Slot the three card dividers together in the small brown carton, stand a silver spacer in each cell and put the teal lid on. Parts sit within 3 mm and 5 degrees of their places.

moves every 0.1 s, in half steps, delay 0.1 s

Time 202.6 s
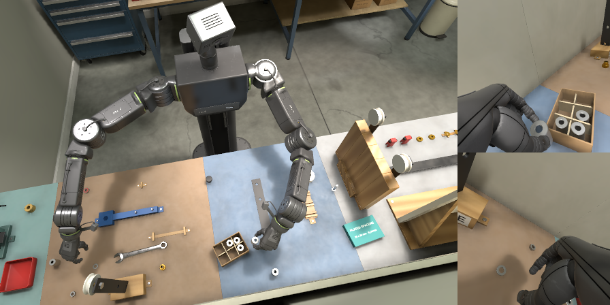C562 R350756281496600498473497404015t513520605i513559606m505537562r492534555l482533550e364698379 L513749290455588512527501596011t514478605i513445605m506462554r492465548l482465543e560723378

hold
hold
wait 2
R505496504 L503498503
R507496504 L505498504
R507496504
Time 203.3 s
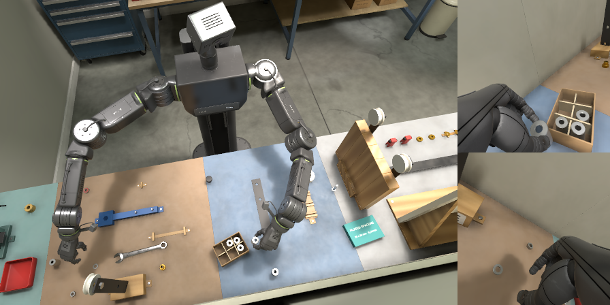C562 R349756281495600498472497404015t513520605i513559606m505537562r492534555l482533550e364698379 L513749290455588512527501596011t514478605i513445605m506462554r492465548l482465543e560723379

hold
hold
hold
B500499500
B500492500
B500479500
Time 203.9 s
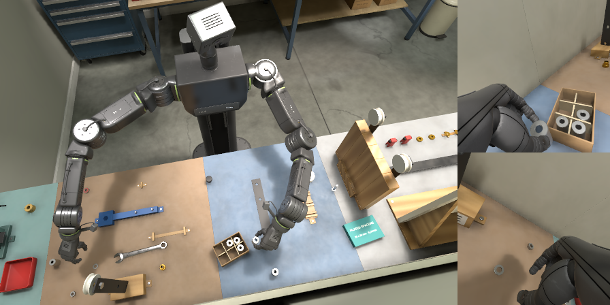C562 R350755281495600498472497404015t513520605i513559606m505537562r492534555l482533550e364698379 L513749290455588512527501596011t514478605i513445605m506462554r492465548l482465543e560723379

B499465500
B499455501
B499449501
B499449500
B499454500
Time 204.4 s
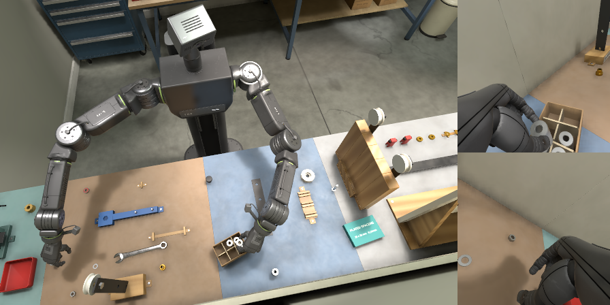C562 R331756279495600498472497404015t513520605i513559606m505537562r492534555l482533550e346698376 L495749288455588512527501596011t514478605i513445605m506462554r492465548l482465543e542723376

B500465500
B500479500
hold
hold
hold
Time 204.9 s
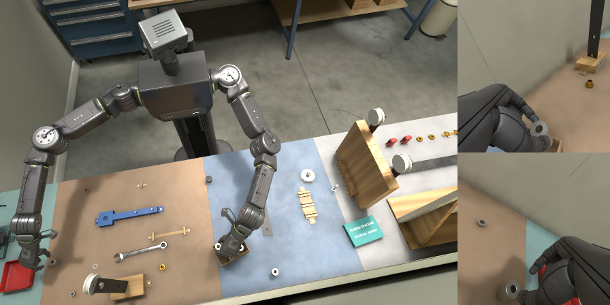C562 R315756276496600498472497404015t513520605i513559606m505537562r492534555l482533550e330698374 L479749285455588512527501596011t514478605i513445605m506462554r492465548l482465543e527723374

hold
hold
hold
Lt500492498
hold
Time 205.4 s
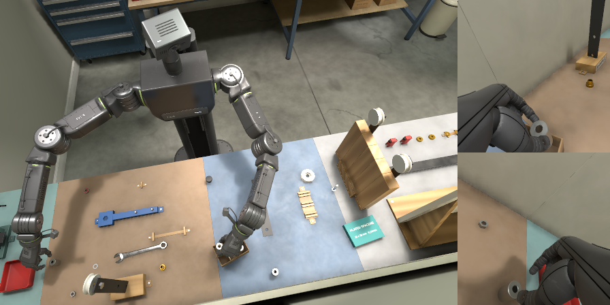C562 R316756276495600498472497404015t513520605i513559606m505537562r492534555l482533550e330698374 L480749285455588512527501596011t514478605i513445605m506462554r492465548l482465543e527723374

hold
hold
hold
hold
hold
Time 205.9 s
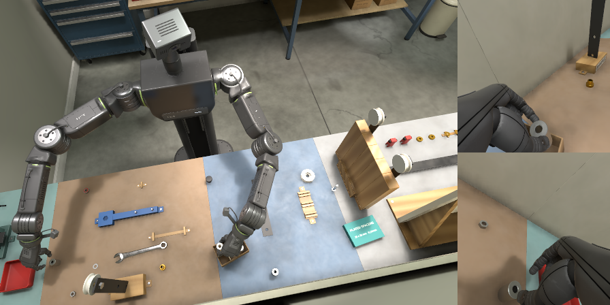C562 R316756276495600498472497404015t513520605i513559606m505537562r492534555l482533550e330698374 L480749285455588512527501596011t513477604i513445605m506462554r492465548l482465543e527723374

R501512503t500499500 L501508503
R499528504t500496500i500504500 L499522502
R497544503498502499500 L498540499500498500500
R497548503 L496552499
R499542502 L498556499
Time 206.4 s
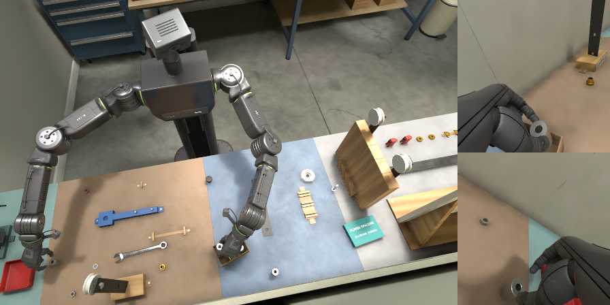C562 R316759276495600498472497404019t512517605i513561606m505537562r492534555l482533550e331699373 L480752285455588512527501596011t513477604i513445605m506462554r492465548l482465543e526724374

R499528502 L497552501
R501514503 L501540503
L501528504
L501516504
L501510504
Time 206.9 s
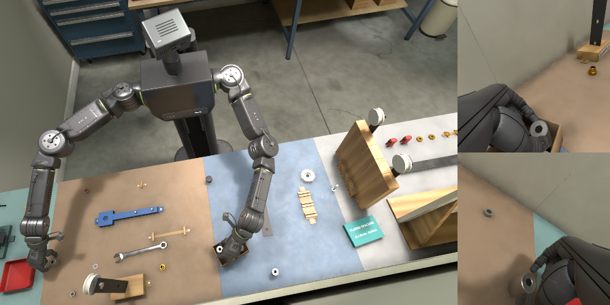C562 R315766276496600497471496404021t512516605i513563606m505537562r492534555l482533550e332702372 L479762285454588511526501596011t513477604i513445605m506462554r492465548l482465543e524728375

hold
hold
hold
hold
Rt500503500i500499500 Lt502492498i500507499
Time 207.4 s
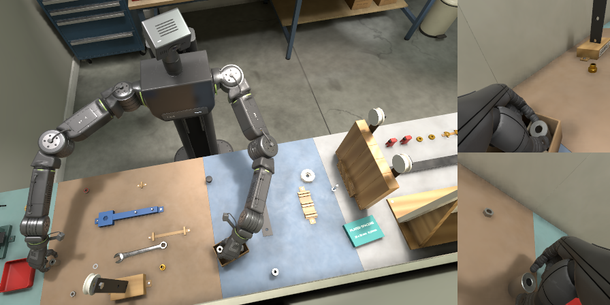C562 R315766276496600497471496404021t512516605i513563606m505537562r492534555l482533550e332702372 L479764285455588511526501596011t513477604i513445605m506462554r492465548l482465543e524729375

Rt500508500i500494500 Lt501496499i500503499
Lt500501500i501500500
Rt500507500i500494500 Li501500500
Rt500501500i500494500 Lt500502500i501499500
R501498503t500503499i500497499 Li500498500m500500501r500500501l500500501
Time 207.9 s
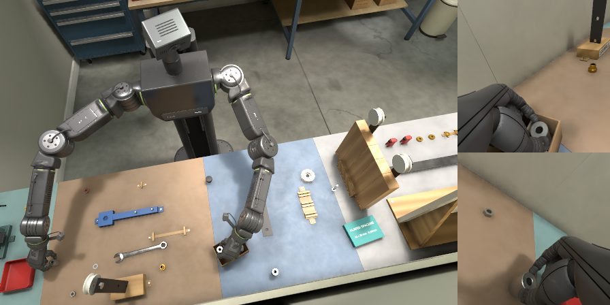C562 R315766276496600497471496404012t512523605i513558606m505537562r492534555l482533550e332702372 L479764285455588511526501596012t513478604i513444606m506462554r492465548l482465543e524729375

Rt501507498i501493498m500500499r500500499l500500499 Lm500501504r500502502l501502502
Rt501511497i501493498m500500497r500500497l500500498 Li499498500
Ri501493498l501500498 Lt500501500i499498500r500501502l500501502
Rm500500497l501500498 Lm500500502l500500501
Rt501509498i501492498m500500497r500500498l501500498
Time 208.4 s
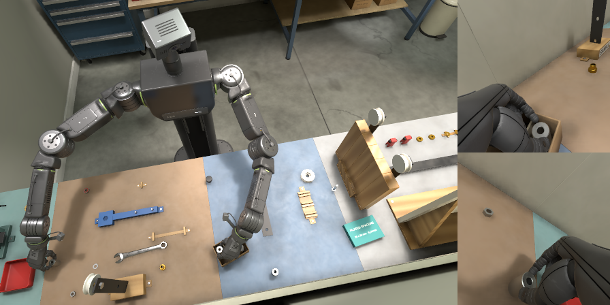C562 R315766276496600497471496404010t513524605i513556605m505537560r492534553l482533548e332702372 L479764285455588511526501596013t513479604i513443605m506463557r492467550l482467545e524729375

Rr500500498 L501496503i500498500r500499501l500500501
L501494503
Rm500500497r500500498l500500498 L501488503t500501500
L501482503
L501476504
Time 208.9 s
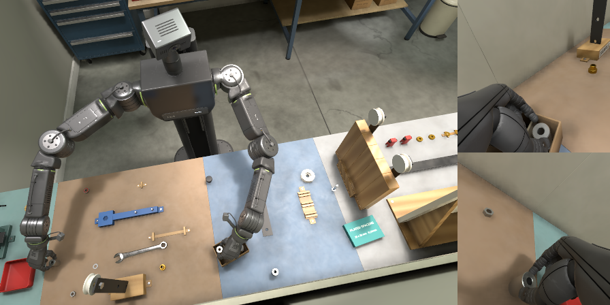C562 R315766276496600497471496404010t513524605i513556605m505537556r492533550l483533546e332702372 L479763285455588511526501596015t513480604i513442605m506463559r492466552l482467547e524728375

L501474504
Rt500508498r499501499l500501499 L501474504i500501500m500500501r500500501l500500501
L501478503m500500502r500500502
Lm499500503l501501502
L501492503r500500502l501500502
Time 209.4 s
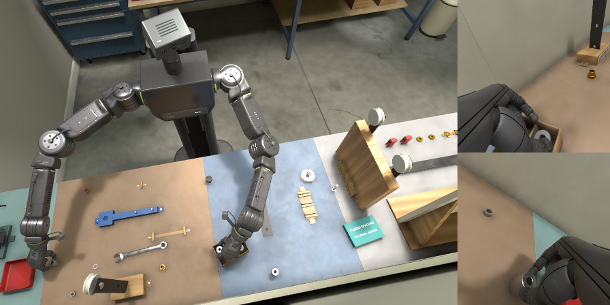C562 R315766276496600497471496404010t513524605i513556605m505537555r491534549l482534544e332702372 L479758285455588511526501596015t513480604i513441605m506463560r492466553l482467548e525727374

hold
Rr500501499 Lm500500501r500500501l500500501
Ll500500501
hold
R503496505 L503494503
R503490505 L505484506
R503480505 L508466509499498502500
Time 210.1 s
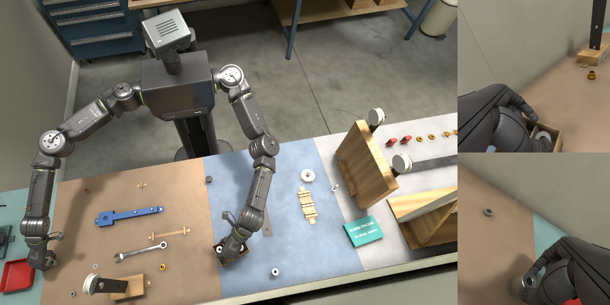C562 R315766276496600497471496404010t512524605i513556605m506537555r491535548l482534544e332702372 L479758285455588511526501596015t513480604i513441605m505464562r492466555l482467550e525726374

R509458505500498500500 L515438519499494504500
R518440508500494500500 L522412530499490508500
R541426517499488502500 L534392544499486510500e564474524
R565422525499480502500 L544380554500484513500
R594432534497472501500 L551376563500482515500
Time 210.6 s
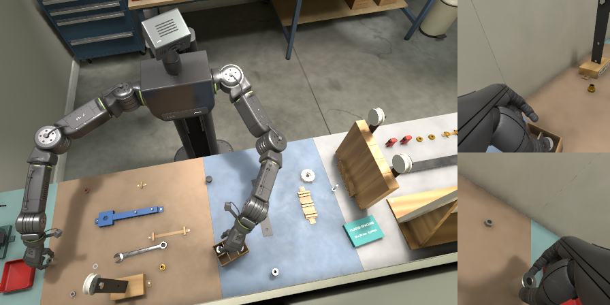C562 R319757277495600497475496403010t512524605i513556605m505537555r491535548l482534544e330699375 L483743289451587508521503598015t513480604i513441605m505464562r492466555l482467550e532724377

R616446539499466502500e478478535 L554376568501480517500
R630464539499460502500 L557378573501478517500
R638476540499458504500 L560384576501478517500
R641488539499456504500 L566394582500476519500
R644494535499454504500 L572408590500472521500
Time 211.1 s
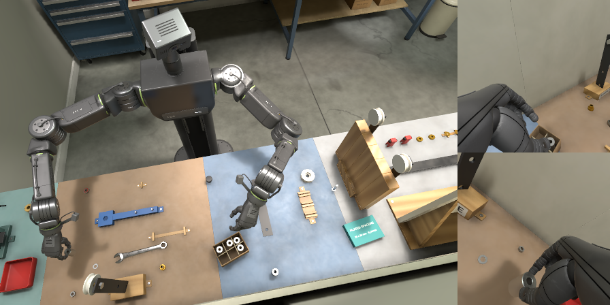C562 R342748284494600494499494400010t512524605i513556605m506537555r491535548l482534544e325695382 L493719302441581499505505600015t513480604i513441605m505464562r492466555l482467550e547718387

R644496529499454502500 L580432599499470523500
R646498523499452502500e520494469 L586456605498468525500
R644498515499452502500e528488459 L587492608500466525500e577490648
R642500508499450504500e537488449 L587522608500466525500e571478672
R639498498499450504500e546490441 L582552606500468525500e561456690
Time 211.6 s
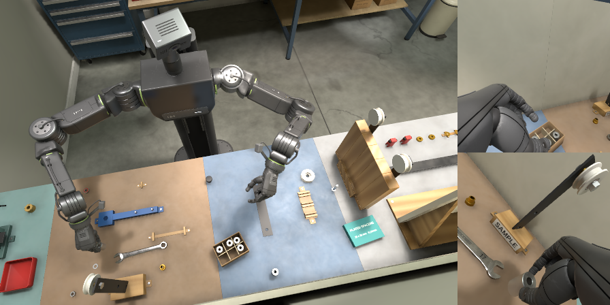C562 R370748288493599492531494405010t512524605i513556605m506537555r491535548l482534544e327695379 L509708321431570484482505598015t513480604i513441605m505464562r492466555l482467550e562716408

R637500491499450504500e554492435 L575572600499470523500e545414687
R633498479499450502500 L566582590500474521500
R629498472499450502500 L557582579501478517500
R625500464499450502500 L542566560500484513500
R620502459497450503500 L529548541499488508500
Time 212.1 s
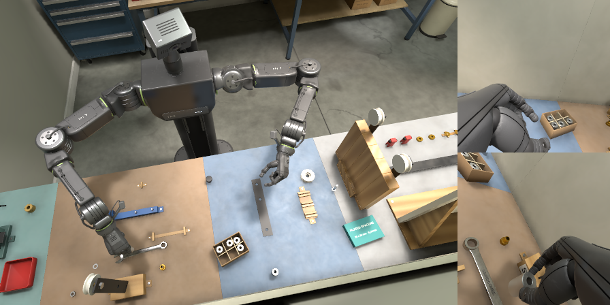C562 R398748285494599489562495422010t512524605i513556605m505537555r491535548l482534544e338693366 L523722339426559470463501593015t513480604i513441605m505464562r492466555l482467550e571699443

R612504458497454503500 L518526523
R601504461497458503500
R577504468497468501500
R553502477498478499500
R529500488498488499500
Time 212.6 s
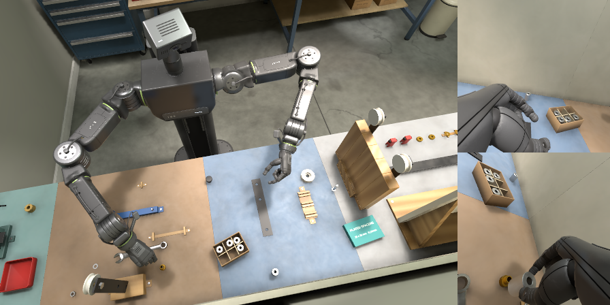C562 R418749277495599487582497443010t512524605i513556605m505537555r491535548l482534544e355696354 L526727342425557466459500591015t513480604i513441605m505464562r492466555l482467550e570689450

L497498503
R502498501
hold
hold
hold
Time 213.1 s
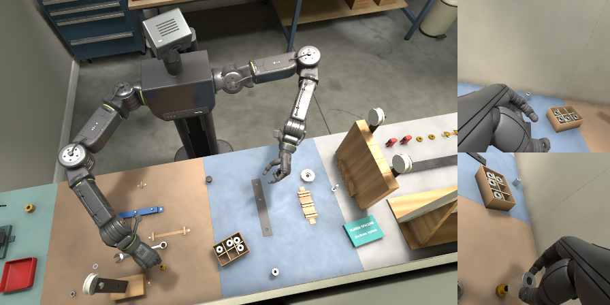C562 R421749275496599486584496446010t512524605i513556605m505537555r491535548l482534544e359698352 L526727342425557466459500591015t513480604i513441605m505464562r492466555l482467550e570689450

hold
R497498503 L497500501
R493498502e503494499 L496500501
hold
hold
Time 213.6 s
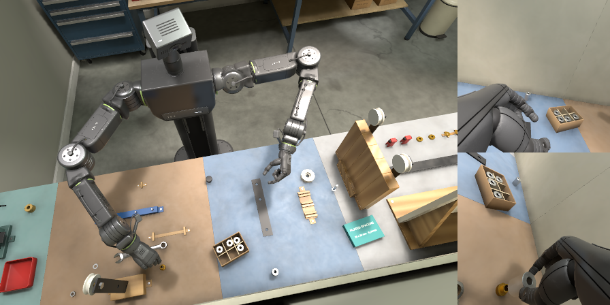C562 R421749275496599486584496446010t512524605i513556605m506537555r491535548l482534544e358697352 L526727342425557466459500591015t513480604i513441605m505464562r492466555l482467550e570690449

hold
hold
B500502503
B497507515
R501498503 B494516533
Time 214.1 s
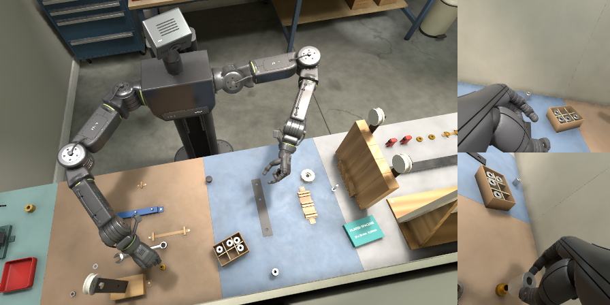C562 R421749275496599486584496447010t512524605i513556605m505537555r491535548l482534544e359697352 L526727343426557466459500591015t513480604i513441605m505464562r492466555l482467550e570690450

B491525550
B489530559
B488530560
B490526553
R491498501500500500500 B493520540
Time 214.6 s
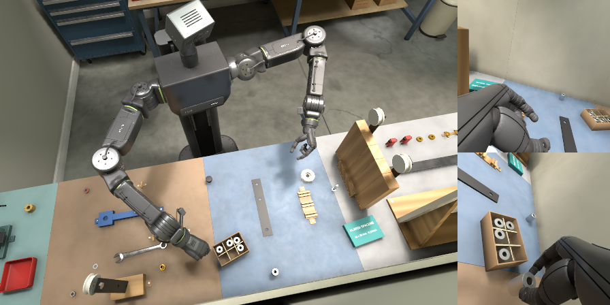C562 R468749283498599485593496464010t512524605i513556605m506537555r491535548l482534544e387697347 L558728369433557452442500582015t513480604i513441605m505464562r492466555l482467550e579689479

B496510521
hold
hold
hold
hold
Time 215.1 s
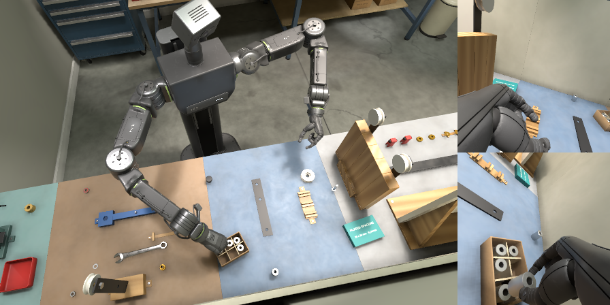C562 R478749286499599486595496469010t512524605i513556605m506537555r491535548l482534544e400697346 L564727377436558449438500578015t513480604i513441605m505464562r492466555l482467550e581690492

hold
hold
hold
hold
R498500499
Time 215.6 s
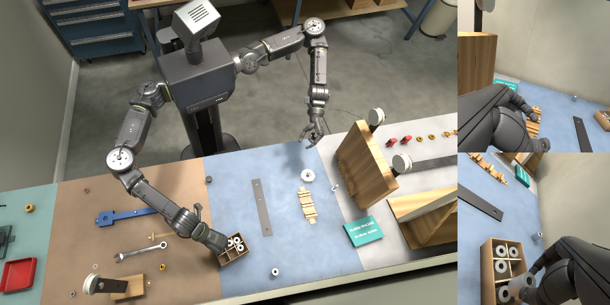C562 R479749287499599485595496469010t512524605i513556605m506537555r491535548l482534544e400697346 L565727377436557449438500578015t513480604i513441605m505464562r492466555l482467550e581690492

R501500498t502508498r500501500
R502504492
R504506489
R505510485
R505510483
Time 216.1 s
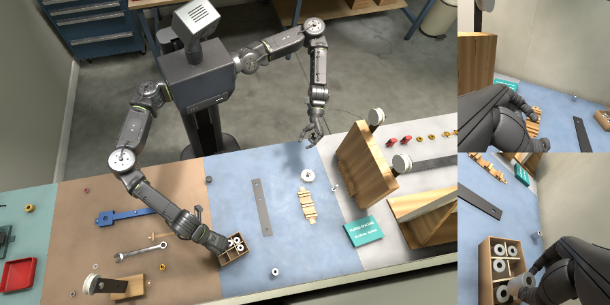C562 R480750285499599486595496469010t513524605i513556605m505537555r492536548l482534544e401697346 L565727377436557449438500578015t513480604i513441605m505464562r492466555l482467550e581690492

R505510483498502499500
R505510483
R505510483
R505510483
R504510482
